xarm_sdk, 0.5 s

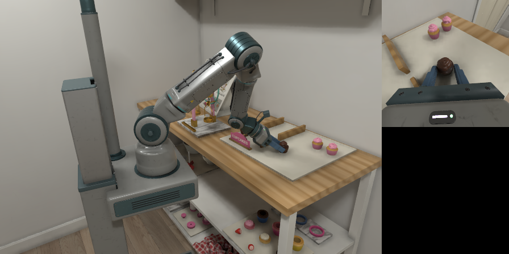R 598 3 894, 73 -36 -58, -45 -89 0, 43. Base. Camera -108 -881 1464, 30 87 -39, 94 -35 -5
arm.set_servo_cartesian([597.7, 3.4, 894.0, -179.8, -54.3, -26.7])
arm.set_gripper_position(330)
base.move(0.0, 0.0, 0.0)

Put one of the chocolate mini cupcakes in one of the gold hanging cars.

arm.set_servo_cartesian([596.3, 5.7, 911.4, -179.8, -54.3, -26.2])
arm.set_gripper_position(308)
base.move(-0.1, 0.0, 0.0)
